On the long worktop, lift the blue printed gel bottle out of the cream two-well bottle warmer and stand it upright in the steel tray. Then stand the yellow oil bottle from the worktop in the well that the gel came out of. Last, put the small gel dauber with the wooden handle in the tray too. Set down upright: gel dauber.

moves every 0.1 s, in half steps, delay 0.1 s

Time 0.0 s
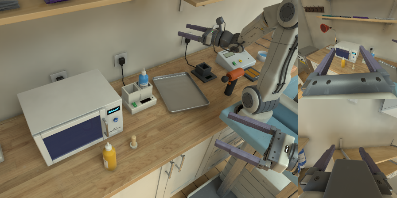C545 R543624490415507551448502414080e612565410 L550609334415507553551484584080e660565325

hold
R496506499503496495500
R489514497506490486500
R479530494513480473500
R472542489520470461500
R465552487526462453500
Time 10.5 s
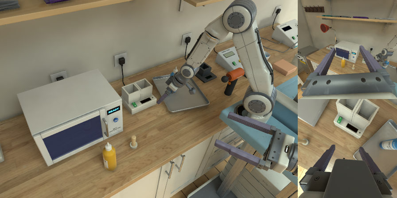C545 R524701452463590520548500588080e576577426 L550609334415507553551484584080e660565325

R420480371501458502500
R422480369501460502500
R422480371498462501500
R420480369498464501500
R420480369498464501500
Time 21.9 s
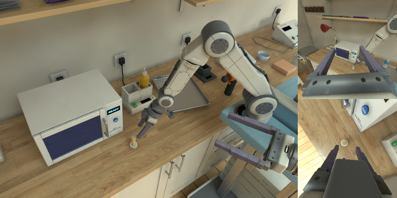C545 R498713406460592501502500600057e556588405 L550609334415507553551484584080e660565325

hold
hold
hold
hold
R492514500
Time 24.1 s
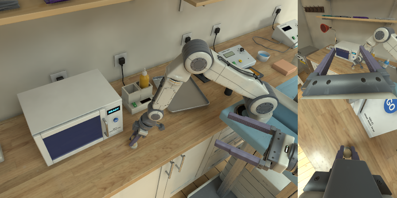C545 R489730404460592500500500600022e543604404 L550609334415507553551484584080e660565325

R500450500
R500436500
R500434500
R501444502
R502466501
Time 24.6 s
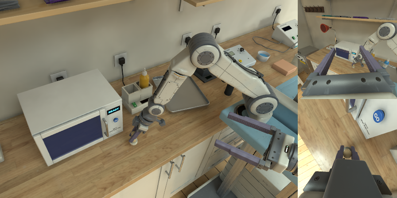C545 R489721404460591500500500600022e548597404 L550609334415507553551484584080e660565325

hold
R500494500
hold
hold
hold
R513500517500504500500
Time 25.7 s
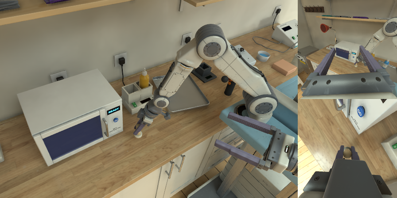C545 R495716412460592503507500600022e552592408 L550609334415507553551484584080e660565325

R581500614500534500500
R583502613499534498500
R584502615501534498500
R583502613501536498500
R583502613502538499500
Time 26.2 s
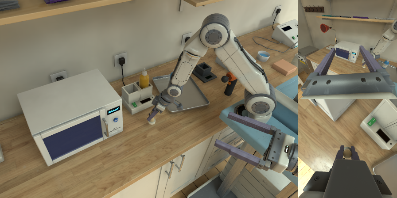C545 R512717436462592511530501595022e558589422 L550609334415507553551484584080e660565325

R583502613500540500500
R585502613500540500500
R585502613500540500500
R585500613502540499500
R585502613502540499500
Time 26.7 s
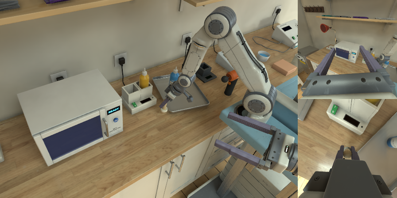C545 R529717459466592521555501584022e566588435 L550609334415507553551484584080e660565325

R585502613502540499500
R582504609500538500500
R571508594500532500500
R557516575500526500500
R536538546501516498500
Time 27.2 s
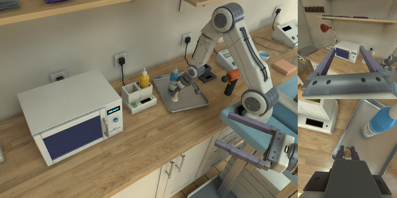C545 R546718482473592530575501566022e576589448 L550609334415507553551484584080e660565325

R517554524
R507558508
R501546502
R500528500
R500516500501500502516
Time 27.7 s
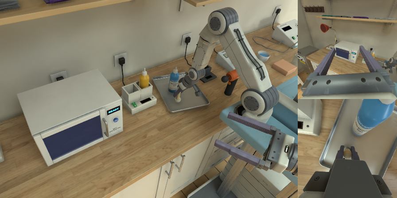C545 R551727488476592532580500560022e574597456 L550609334415507553551484584080e660565325

hold
hold
hold
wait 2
R504482493500500500540
R509462487500500500540
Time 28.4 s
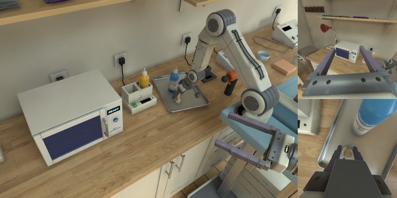C545 R551729488476591532580500560038e574599457 L550609334415507553551484584080e660565325

R518434476500500500532
R523412470
R527398463
R529390462
R529392462
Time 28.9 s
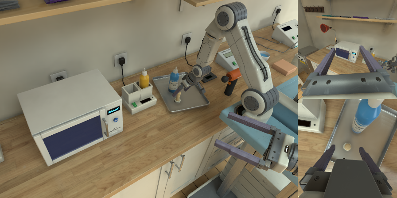C545 R554716483475591532580500560080e580586449 L550609334415507553551484584080e660565325

R527398465
R523418470
R517440478
R509466487
R505484494
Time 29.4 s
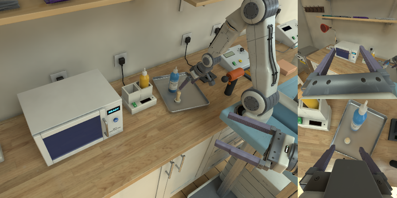C545 R559697476475591532580500560080e593572431 L550609334415507553551484584080e660565325

hold
hold
hold
hold
hold
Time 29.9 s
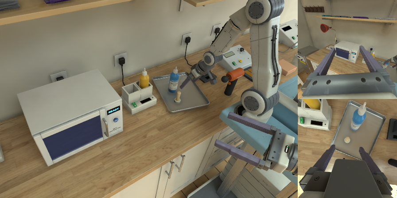C545 R560695475476592532580500560080e595571429 L550609334415507553551484584080e660565325

hold
hold
hold
hold
hold
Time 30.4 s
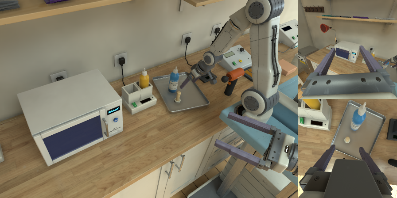C545 R560695475476592532580500560080e595571429 L550609334415507553551484584080e660565325

done
